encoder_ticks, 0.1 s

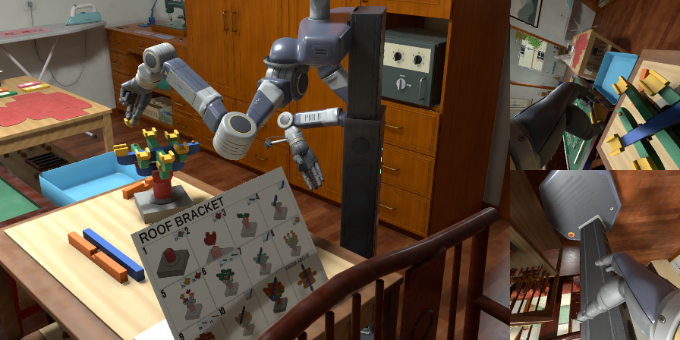R joints -3 -34 9 111 39 -114 77, 85 -81 763, -42 90 -13, -31 -27 -91, 96, tips 15 -12 123, 21 106 124, 4 106 125, -13 107 122, -28 104 102. L joints 75 79 -58 99 86 -79 -40, 499 355 1084, 33 25 -91, -63 78 -1, 30, tips 15 -23 124, 23 -70 125, 7 -67 125, -10 -43 56, -22 -42 51. Torso joints 561. Base. Camera -324 1762 1606, 28 -87 -40, -95 -30 -3
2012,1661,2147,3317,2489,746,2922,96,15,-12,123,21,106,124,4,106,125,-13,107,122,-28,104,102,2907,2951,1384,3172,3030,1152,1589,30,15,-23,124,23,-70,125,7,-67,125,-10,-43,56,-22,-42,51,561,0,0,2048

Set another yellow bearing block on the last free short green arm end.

2012,1660,2147,3319,2489,744,2923,96,15,-12,123,21,106,124,4,106,125,-13,107,122,-28,104,102,2920,2924,1353,3185,3018,1180,1579,15,16,-34,122,23,-63,123,6,-62,124,-10,-43,56,-21,-42,51,560,0,0,2048
